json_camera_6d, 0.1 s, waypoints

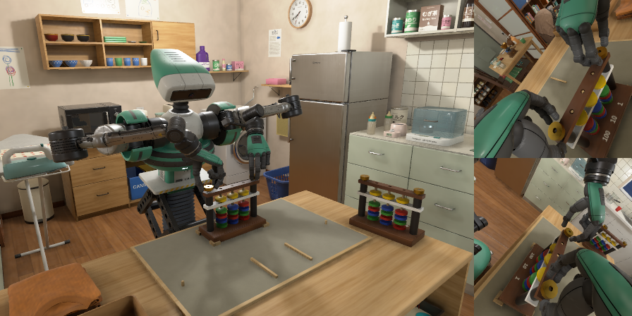R -91 87 1054, 2 96 27, 81 -17 56, 35, tips 15 22 124, 24 72 126, 6 72 125, -10 40 66, -22 39 59. L 56 56 1156, 1 96 27, -10 -27 96, 36, tips 15 -21 124, 23 -72 126, 7 -72 125, -10 -41 66, -21 -39 59. Base. Camera 557, -2 -96 -27
{"right": {"position": [-0.091, 0.087, 1.054], "rotation": [-0.587, -0.207, 0.783, 0.810, -0.169, 0.562], "gripper": 0.035, "thumb": [0.015, 0.022, 0.124], "index": [0.024, 0.072, 0.126], "middle": [0.006, 0.072, 0.125], "ring": [-0.010, 0.040, 0.066], "little": [-0.022, 0.039, 0.059]}, "left": {"position": [0.056, 0.056, 1.156], "rotation": [-0.995, 0.036, -0.095, -0.101, -0.272, 0.957], "gripper": 0.036, "thumb": [0.015, -0.021, 0.124], "index": [0.023, -0.072, 0.126], "middle": [0.007, -0.072, 0.125], "ring": [-0.010, -0.041, 0.066], "little": [-0.021, -0.039, 0.059]}, "base": [0.000, 0.000, 0.000]}

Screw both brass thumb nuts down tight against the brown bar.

{"right": {"position": [-0.090, 0.088, 1.054], "rotation": [-1.000, 0.014, 0.023, 0.019, -0.271, 0.962], "gripper": 0.034, "thumb": [0.015, 0.023, 0.124], "index": [0.024, 0.072, 0.126], "middle": [0.006, 0.072, 0.125], "ring": [-0.010, 0.040, 0.066], "little": [-0.021, 0.039, 0.059]}, "left": {"position": [0.054, 0.056, 1.155], "rotation": [-0.514, 0.237, -0.824, -0.858, -0.128, 0.498], "gripper": 0.036, "thumb": [0.015, -0.021, 0.124], "index": [0.023, -0.072, 0.126], "middle": [0.007, -0.072, 0.125], "ring": [-0.010, -0.041, 0.064], "little": [-0.021, -0.039, 0.059]}, "base": [0.000, 0.000, -0.001]}
